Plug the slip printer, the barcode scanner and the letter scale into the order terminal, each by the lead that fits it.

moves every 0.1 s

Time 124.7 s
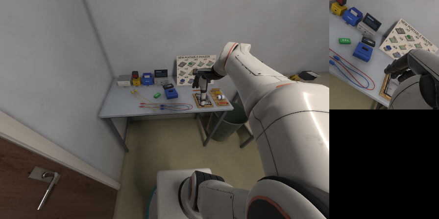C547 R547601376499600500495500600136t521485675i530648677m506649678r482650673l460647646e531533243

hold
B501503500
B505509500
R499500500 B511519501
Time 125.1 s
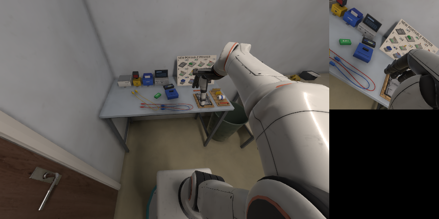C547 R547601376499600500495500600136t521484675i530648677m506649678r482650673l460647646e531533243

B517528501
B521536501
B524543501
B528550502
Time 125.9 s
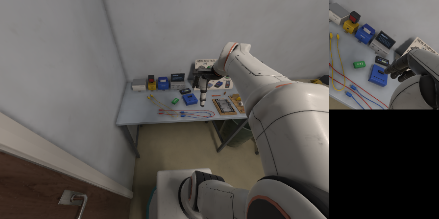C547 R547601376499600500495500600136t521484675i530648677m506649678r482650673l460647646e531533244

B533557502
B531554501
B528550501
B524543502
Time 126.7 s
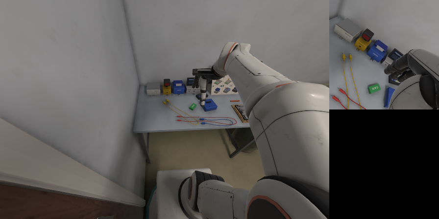C547 R547601376500600499495501600136t521484675i530648677m506649678r482650673l460647646e532533243

hold
hold
hold
hold
hold
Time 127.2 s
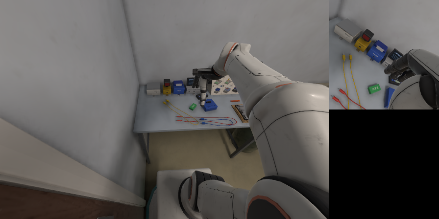C547 R547601376499600500495500600136t521484675i530648677m506649678r482650673l460647646e531533244

R500502500
R500507500e500507500
R500513500e500515500
R501519499e500521500
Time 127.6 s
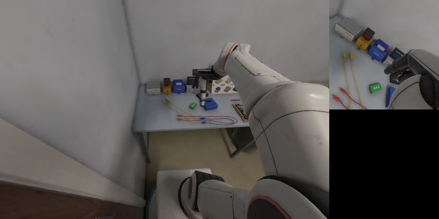C547 R547601376499600500495500600136t521484675i530648677m506649678r482650673l460647646e531532244

R501523499e500521500
R500526500e500520500
R500524500e500520500
R500519500e500520500
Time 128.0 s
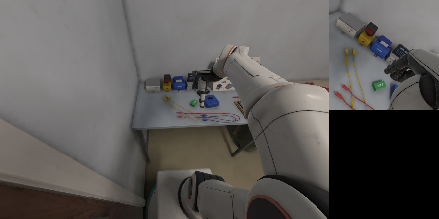C547 R547603376499600500495500600136t521484675i530648677m506649678r482650673l460647646e531532244

R501519499e500521500
R501520500e500521500
R500520500e500521500
R500520500e500521500
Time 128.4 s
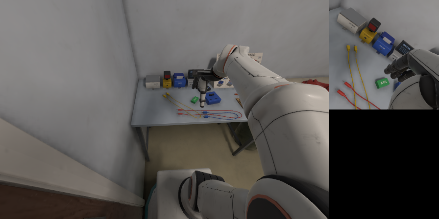C547 R547603376499600500495500600136t521484675i530648677m506649678r482650673l460647646e531532244

R500521499e500521500
R500520499e500521500
R500519500e500521500
R501519500e500521500
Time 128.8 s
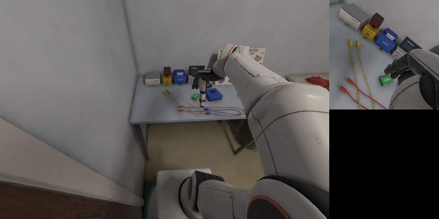C547 R547602376499600500495500600136t521484675i530648677m506649678r482650673l460647646e531532244

R501521500e500521500
R500519500e500521500
R500513500e500520499
R500506499e500512499
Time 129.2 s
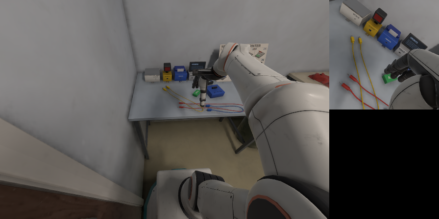C547 R547601376499600500495500600136t521484675i530648677m506649678r482650673l460647646e531533244

hold
hold
hold
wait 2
Ri499500500m500497500
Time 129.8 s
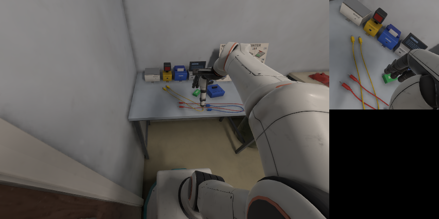C547 R547601376499600500495500600136t521484675i530648677m506649678r482650673l460647646e531533243

Ri497500500m500473498r500485502l500497502
Ri494500500m501438479r501441491l502469509
Ri493500499m502426446r502418458l509424494
Rm503449441r503434425l510416453
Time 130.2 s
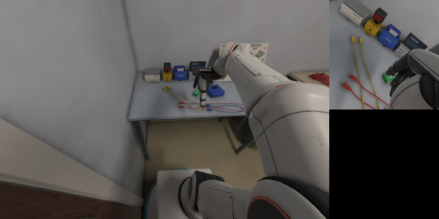C547 R547601376499600500495500600103t521484675i523645677m507571636r484570642l467583648e531533243

Rm502480461r502473443l505453435
Rm501496486r501495474l502490452
Rm500499491r501500496l500501485
Ri500501500r501500493l501500494
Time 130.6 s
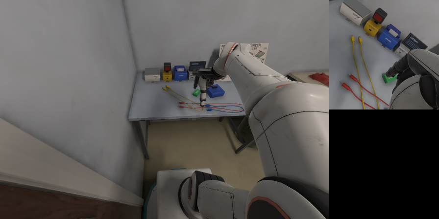C547 R547601376499600500495500600097t521484675i522643678m509562608r486556600l470555588e531533243

R503500506499500500500t500506501i500496500r500501494
R508500515497501501500t500511501i500490500
R511501521496501501500t500513501i500488500
R512501521496501501500t500513500i500489500
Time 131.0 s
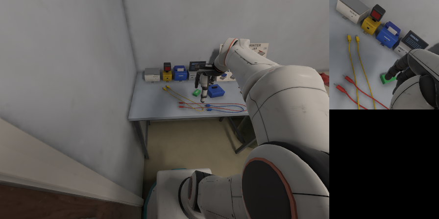C547 R550601382498600495496505600077t522498677i522631678m509562606r486557594l470555585e533531251

R512500521496501501500t500512500i500488500
R512499521497501501500t500512500i500489500
R511500521497501501500t500512500i500489500
R511500521497502501500t500511500i500488493
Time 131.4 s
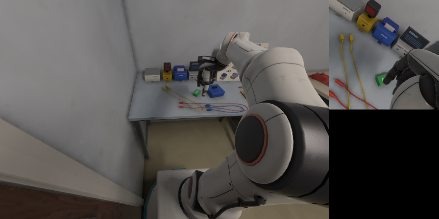C547 R555601391496599489497511599054t522514677i522615678m509561606r486557594l470555585e536530265

R509501521497502501500t500509498i500488487
R507501520497503501500t500509493i502489480
R503502520497504501500t500510485i502490486
R501503520498505501500t500507486i501490493
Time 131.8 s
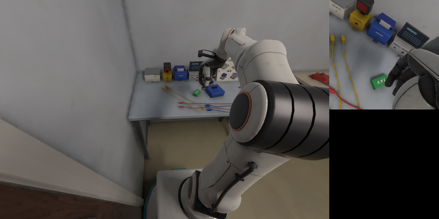C547 R557602400493598484502516599031t522528665i524599657m509561606r486557594l470555585e539532277

R498504519498505502500i501490499
R496504517498505502500t502507492i501495500
R492504515499506502500t502511494i500497500
R488505512500507502500t502510496
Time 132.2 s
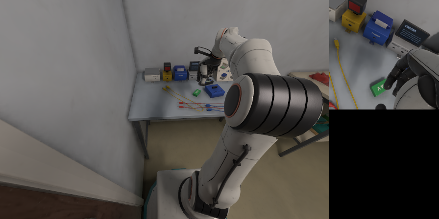C547 R554604407489598481510520597018t524537655i524592657m509561606r486557594l470555585e541533285

R486505511501508502500t501507499
R486505510501508502500t500497499i501496499m500501499r500500499
R485506510500508502500t500501498i502492497m500500496r500500496l500501497
R485506510500507502500t500503500i500499500m500501500r500500499l500501500
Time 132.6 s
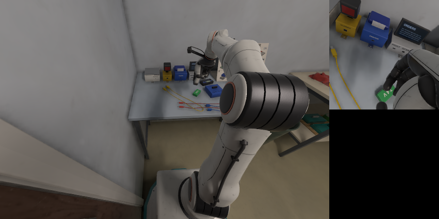C547 R547607413483597482521521595013t524540653i526586655m509562603r486557592l470556583e540534289

R485506510501507502500t501505499i500498499m500501500l501500500
R486505510501508502500t500502501i499504501m500500502r500500502l500499502
R485506510501508502500
R485505511501507502500
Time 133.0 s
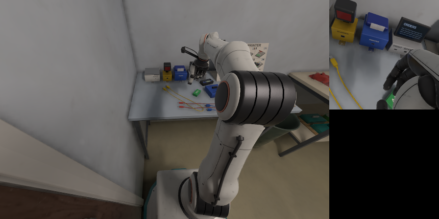C547 R541610417479597485531521593012t524543654i525590656m509562605r486557594l469555585e539535292

R484504510501507502500
R484504510501508503500
R484504510502508502500
R484503510502507502500
